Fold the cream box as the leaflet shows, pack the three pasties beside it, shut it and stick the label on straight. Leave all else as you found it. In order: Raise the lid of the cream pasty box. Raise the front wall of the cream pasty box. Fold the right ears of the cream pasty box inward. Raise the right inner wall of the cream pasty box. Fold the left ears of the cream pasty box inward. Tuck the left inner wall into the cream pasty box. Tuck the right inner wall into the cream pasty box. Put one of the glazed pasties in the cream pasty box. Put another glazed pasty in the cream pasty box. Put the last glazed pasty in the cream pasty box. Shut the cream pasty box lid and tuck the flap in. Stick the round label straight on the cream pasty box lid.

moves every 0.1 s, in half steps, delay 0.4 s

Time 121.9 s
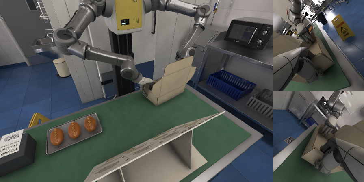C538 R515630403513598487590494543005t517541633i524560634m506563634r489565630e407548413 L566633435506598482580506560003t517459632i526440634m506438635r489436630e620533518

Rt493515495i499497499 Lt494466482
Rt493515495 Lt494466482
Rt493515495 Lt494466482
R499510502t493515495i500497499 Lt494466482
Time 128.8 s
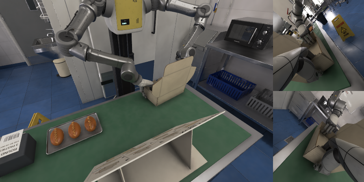C538 R515633403513598487590494543013t516536633i523564635m507566635r488569631e408550414 L565633435506598482580506560003t517458633i526440634m507438635r489436630e620533518

R499476502t500499501i502503502m500500501 Lt494466482
R500474502t500504499i502502501m499500500r501498499 Lt494466482
R500482502t501512496i501497499m499497499r501497499 Lt494466482
Rt501514496i500495498 Lt494466482
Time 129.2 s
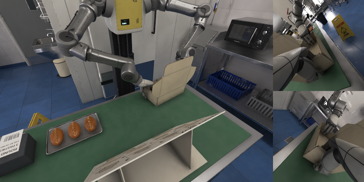C538 R515633403513598487590494544014t516536634i523564634m507567635r488568632e408550414 L565633435506598482580506560003t517458633i526440634m507438635r489436630e620533518

Rt501511497m500496499r500497499 Lt494466482i496518492
Rt500509497 Lt494466482
Rt500506498 Lt494466482
Rt499503499i500501500m501500500r500499500 Lt494466482i497519491
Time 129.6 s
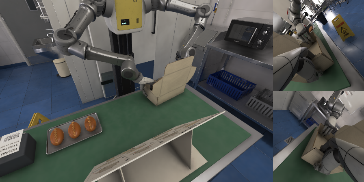C538 R515629403513598487590494544013t516537633i524565635m506567635r489568632e407548413 L565633435506598482580506560003t517458633i526440634m507438635r489436630e620533518

R501498504t499506499i500500501m500499500r500498500 Lt494466482
Rt501519493i499493498m500496499r500497499 Lt494466482i498520490
R499498502t503533484i498485494m499491496r500494498 Lt494466482i501523489
Rt504535481i498484492m500490495r500493498 Lt494466482i498520491
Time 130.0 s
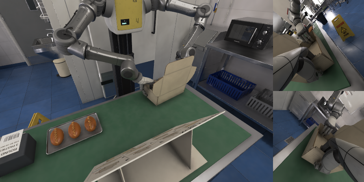C538 R515629403513598487590494543007t517540633i524562633m506564634r489567631e407548413 L565633435506598482580506560004t517458633i524440634m506438635r489436630e620533518

Rt504535481i498483492m500488495 Lt494465482i494513494
Rt503535481 Lt494465482i497518492
Rt503535482r500492497 Lt494465482i497519491
Rt503535481 Lt494465482i496517492
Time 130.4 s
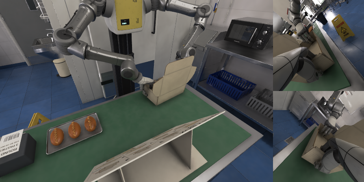C538 R514629403513598487590494544005t517541633i524561634m506564634r489566631e407548413 L566633435506598482580506560003t517459633i529441634m507438634r489437629e620533518

Rt503535481m498489495 Lt494465482i497518491
Rt503535481 Lt494465482i499521490
Rt503535481 Lt494465482i498519491
R500498502t503535481 Lt494465482i496517492
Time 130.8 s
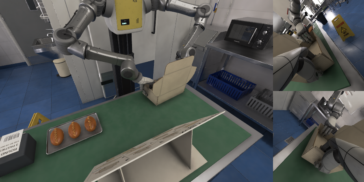C538 R515629403513598487590494544004t517542633i526560633m507563634r489566631e407548413 L566633435506598482580506560003t517459633i525440634m506438635r489436630e620533518

Rt503535481 Lt494465482i495514494
Rt503535481 Lt494465482i497518492
Rt503535481 Lt494465482
Rt503535481 Lt494465482i496517492
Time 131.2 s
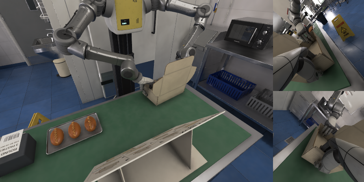C538 R514629403513598487590494544004t517542633i526560633m506563634r489565631e407548413 L566633435506598482580506560003t517459633i528441634m507438634r489437629e620533518

R500504502t503535481 Lt494465482
R500508502t503535481 Lt494465482
R500512502t503535481 Lt494465482
R500512502t503535481 Lt494465482
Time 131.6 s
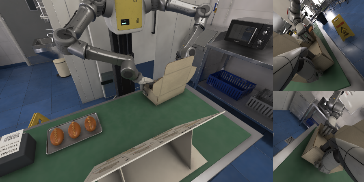C538 R515629403513598487590494544004t517542633i526560633m506563634r489565631e407548413 L566633435506598482580506560003t517459633i527440635m507438635r489436630e620533518

R501514504t503535481r500493498 Lt494465482
R501520504t503535481 Lt494465482
Rt503535482 Lt494465482
Rt505536480r500495498 Lt494465482
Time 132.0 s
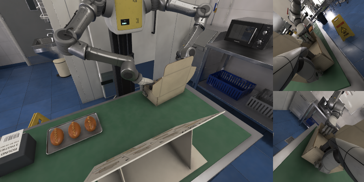C538 R515631403513598487590494544004t517542633i526560633m506563634r489565631e408549413 L566633435506598482580505560003t517459633i526440634m507438635r489436630e620533518

Rt505536480 Lt494465482
Rt505536480 Lt494465482
Rt505536481 Lt494465482
Rt505536481 Lt494465482
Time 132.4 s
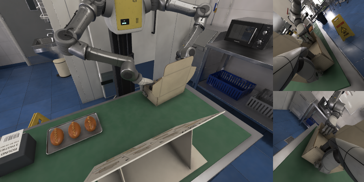C538 R515631403513598487590494544004t517541633i526559633m506562634r489565631e408549413 L566633435507598482580505560003t517459633i526440634m507438635r489436630e620533518

Rt505536481 Lt494465482
Rt505536481 Lt494465482
Rt504533483i496486494m500491496r500496499 Lt494465482
R499520502t503526488i497491496m500493497r500497499 Lt494465482
Rt502520492i498494498m500495498r500498499 Lt494465482
R499522502t501516494i500495499m500496499 Lt494465482
Rt501513496i500497499m500497499r500499500 Lt494465482
R499518504t501511497i500497499m500497499r500499500 Lt494465482r501504499
Rt501510497i500498499 Lt494465482
Rt501509498i500499500m500498500 Lt494465482
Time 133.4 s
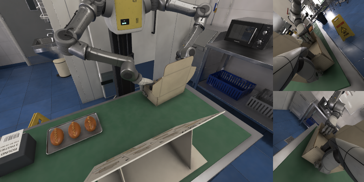C538 R515631403513598487590494544004t517541632i524560633m506563634r489565631e408549413 L566633435507598482580505560003t517459633i526440634m507438635r489436630e620533518

Rt501509498 Lt494466482
Rt501508498r500499500 Lt494466482
Rt501508497 Lt494466482
R499506504500502500500t501507498 Lt494466482
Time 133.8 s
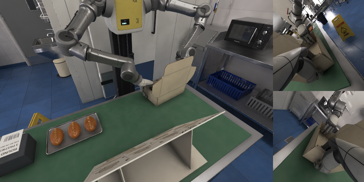C538 R515633403513598487590494544006t517541633i524561634m506563634r489566631e408550414 L566633435506598482580505560003t517459633i526440635m507438635r490436630e620533518

Ri499499500 Lt494466482
Rt501507498 Lt494466482
R499504502502500501500 Lt495474488i496513494m500507496r500503499
R500504502510500506500 Lt497491497i499505498m500503499r500501500
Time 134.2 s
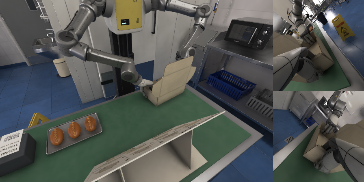C538 R515633403513598487590494544006t517541633i525562634m506564635r489566631e408550414 L566633435506598482580506560003t517459633i526440635m507438635r490436630e620533518

R500502500518500512500i500499499 Lt500501500i501500500m499500500r500499500
R501500498522500515500 L499500502i501500500m500499500
R502500500522502515500 L499500502i500499500m500499500r500499500
R500500502515502511500t501508498i500498500m500497499 Lt500500499i500499500m500499500r500499500
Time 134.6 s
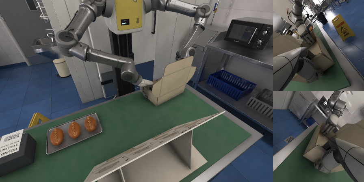C538 R515633403512598488590494543007t517540633i524562634m506564635r489566631e408550414 L566633435507598482580506560004t517459633i526440635m507438634r490436630e620533518

R499498502 L499498502t500502500i500497500m500497500r500497500
Lt499507500i500492500m500493500r500493500
Ri500498499 Lt498511501i500487500m500491500r499490501
L499496502t498509501i498490500
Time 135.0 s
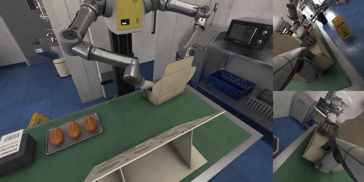C538 R515634403503600502591496542007t517540634i524562634m506564635r489567631e414548412 L566633435506598483580506560008t517461633i527438635m507436635r490435630e620533518

Rm500496498 L499492502i498496500r499497501
L497466503502498500500i499500501
L495436505502494500500r500502500
L493418506501494498500
